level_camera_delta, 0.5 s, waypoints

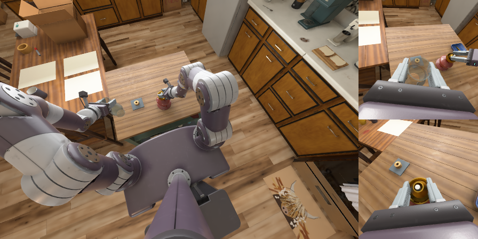R -132 766 509, -66 65 38, 50 0 87, 43. L -394 589 336, 5 62 79, 100 -1 -5, 50. Base. Camera 927, 0 93 36, 100 0 0

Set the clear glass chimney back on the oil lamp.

R500492500500500500512 L528482520500503501495 B500500500
